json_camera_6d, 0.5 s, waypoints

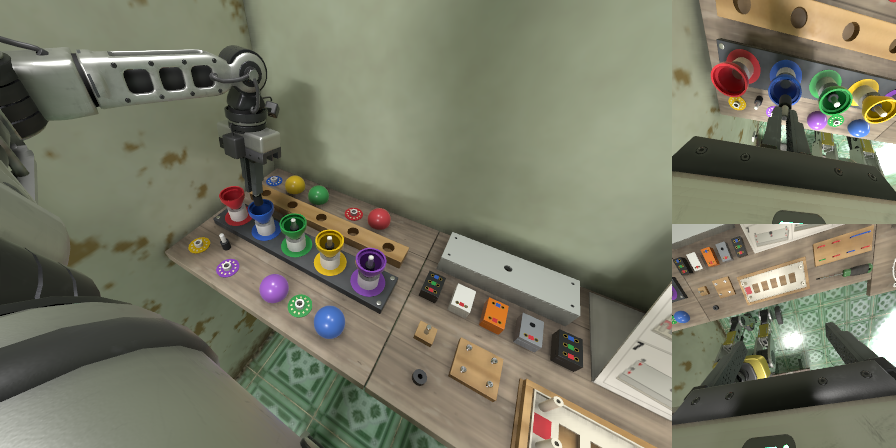R 378 114 32, 0 70 72, 84 39 -38, 110. L -166 -75 551, -9 80 60, 84 39 -39, 9. Base. Head 33 46. Camera 1314, 0 -70 -72
{"right": {"position": [0.378, 0.114, 0.032], "rotation": [0.547, -0.601, 0.584, 0.837, 0.391, -0.382], "gripper": 0.110}, "left": {"position": [-0.166, -0.075, 0.551], "rotation": [0.537, -0.464, 0.704, 0.838, 0.386, -0.385], "gripper": 0.009}, "base": [0.000, 0.000, 0.000], "head": [0.578, 0.798]}

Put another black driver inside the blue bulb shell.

{"right": {"position": [0.378, 0.114, 0.032], "rotation": [0.547, -0.600, 0.584, 0.837, 0.392, -0.381], "gripper": 0.110}, "left": {"position": [-0.166, -0.072, 0.559], "rotation": [0.537, -0.468, 0.702, 0.838, 0.389, -0.382], "gripper": 0.006}, "base": [0.000, 0.000, 0.000], "head": [0.577, 0.798]}
